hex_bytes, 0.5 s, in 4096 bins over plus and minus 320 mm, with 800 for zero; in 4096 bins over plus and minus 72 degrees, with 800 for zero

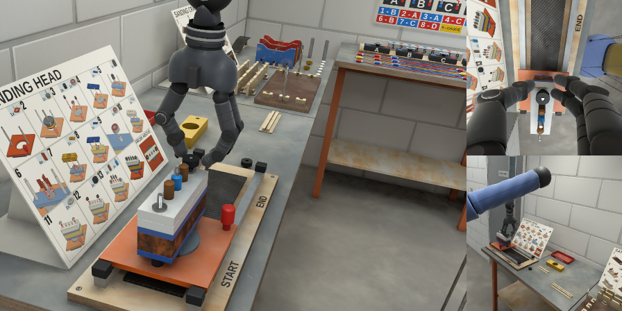R -27 337 692, 0 100 -1, 96 0 -27, 32, tips 0 -29 176, 15 27 178, -15 24 177. Base. Camera 521, 4 44 90, 99 -10 0

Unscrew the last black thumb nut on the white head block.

76E82B7FD800800800C72800800800800800800800819805800800800
